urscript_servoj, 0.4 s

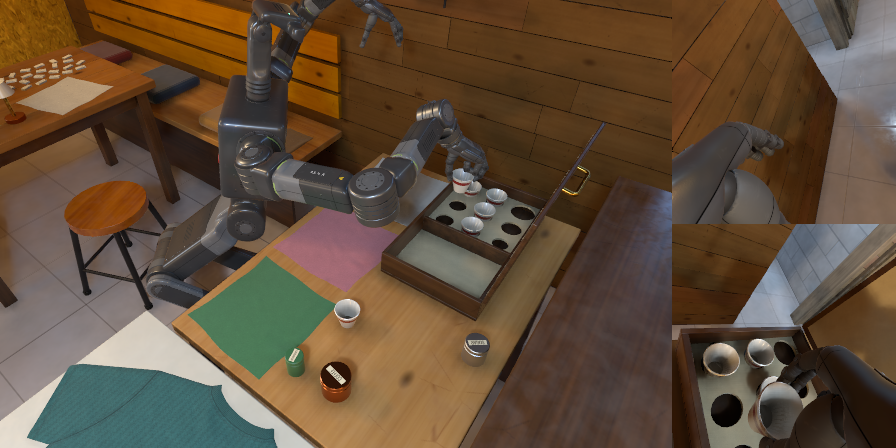R joints 110 40 -88 98 -111 78 -122, 591 -156 160, -1 0 -100, 100 3 -1, 49, tips 15 14 125, 24 79 125, 6 78 125, -10 41 60, -21 40 54. L joints 148 67 -91 108 98 -98 41, 420 320 351, 0 0 -100, -100 0 0, 96, tips 15 12 123, 21 -106 124, 4 -106 125, -13 -107 122, -28 -104 102. Torso joints 188. Base. Camera 210 -1150 899, 2 75 -67, 100 -5 -2
servoj([1.9267, 0.7014, -1.5399, 1.7050, -1.9335, 1.3527, -2.1299]) # right
rq_move(125) # right
set_thumb([0.015, 0.014, 0.125]) # right
set_index([0.024, 0.079, 0.125]) # right
set_middle([0.006, 0.078, 0.125]) # right
set_ring([-0.010, 0.041, 0.060]) # right
set_little([-0.021, 0.040, 0.054]) # right
servoj([2.5845, 1.1740, -1.5948, 1.8882, 1.7025, -1.7069, 0.7242]) # left
rq_move(0) # left
set_thumb([0.015, 0.012, 0.123]) # left
set_index([0.021, -0.106, 0.124]) # left
set_middle([0.004, -0.106, 0.125]) # left
set_ring([-0.013, -0.107, 0.122]) # left
set_little([-0.028, -0.104, 0.102]) # left
set_torso([0.188])
set_base([0.000, 0.000, 0.0000])

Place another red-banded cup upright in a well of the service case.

servoj([1.8618, 0.6311, -1.5816, 1.6617, -2.0114, 1.2736, -2.0859]) # right
rq_move(164) # right
set_thumb([0.015, 0.019, 0.124]) # right
set_index([0.024, 0.077, 0.125]) # right
set_middle([0.007, 0.074, 0.124]) # right
set_ring([-0.010, 0.041, 0.059]) # right
servoj([2.5864, 1.1741, -1.5937, 1.8877, 1.7040, -1.7086, 0.7244]) # left
set_base([0.000, 0.000, -0.0003])
